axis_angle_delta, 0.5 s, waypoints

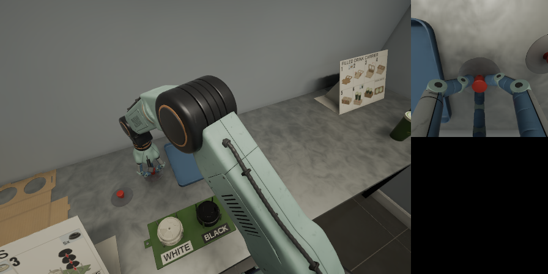R 535 191 53, 0 0 -100, 51 86 0, 21, tips 0 -19 145, 17 9 145, -16 9 146. Base. Camera 46 176 685, 64 -30 -71, -42 -91 0

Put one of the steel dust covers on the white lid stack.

position: -9.0 0.2 4.5; gripper: 0.6; thumb: 0.0 0.6 -0.2; index: -0.8 -0.4 -0.3; middle: 0.8 -0.5 -0.4
base: 0.0 0.0 0.0
